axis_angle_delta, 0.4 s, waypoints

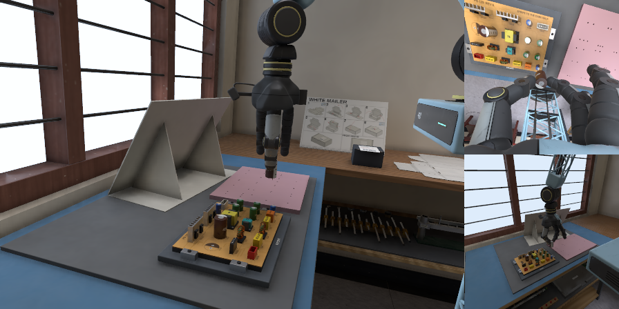R 490 162 168, -1 -2 -100, 19 -98 2, 18, tips 0 -23 175, 30 94 177, 0 19 178, -30 96 176. Base. Camera 346 827 330, 33 -92 -23, -94 -35 6

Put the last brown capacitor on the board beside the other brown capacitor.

position: 1.7 6.8 0.0; rotation: 0.03 -0.03 1.00 37.9; gripper: 0.4; thumb: 0.0 1.6 -0.6; index: 0.0 0.0 0.0; middle: 0.0 -2.5 -1.1; ring: 0.0 0.0 0.0
base: 0.0 0.0 0.0
